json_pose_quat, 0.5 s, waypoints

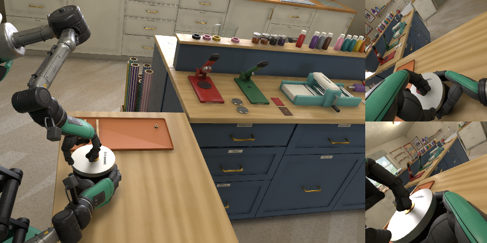R 398 -85 929, -24 94 -26, 97 25 1, 96, tips 15 -13 123, 20 109 122, 4 108 126, -13 107 122, -28 101 103. L 365 -108 1004, 0 0 -100, -93 -37 0, 34, tips 15 -22 125, 24 -72 125, 7 -70 125, -10 -40 66, -21 -39 60. Camera 398 -789 1622, 26 79 -56, 97 -19 17
{"right": {"position": [0.398, -0.085, 0.929], "rotation": [0.479, -0.482, -0.629, -0.377], "gripper": 0.096, "thumb": [0.015, -0.013, 0.123], "index": [0.020, 0.109, 0.122], "middle": [0.004, 0.108, 0.126], "ring": [-0.013, 0.107, 0.122], "little": [-0.028, 0.101, 0.103]}, "left": {"position": [0.365, -0.108, 1.004], "rotation": [0.001, -0.827, 0.563, 0.003], "gripper": 0.034, "thumb": [0.015, -0.022, 0.125], "index": [0.024, -0.072, 0.125], "middle": [0.007, -0.070, 0.125], "ring": [-0.010, -0.040, 0.066], "little": [-0.021, -0.039, 0.060]}}

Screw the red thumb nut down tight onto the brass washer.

{"right": {"rotation": [0.481, -0.484, -0.628, -0.374], "gripper": 0.091, "thumb": [0.013, 0.014, 0.125], "index": [0.020, 0.095, 0.126], "middle": [0.004, 0.089, 0.128], "ring": [-0.012, 0.093, 0.125]}, "left": {"position": [0.398, -0.078, 1.005], "rotation": [0.000, -0.828, 0.561, 0.005], "gripper": 0.035, "thumb": [0.015, -0.021, 0.124], "middle": [0.006, -0.072, 0.126]}}
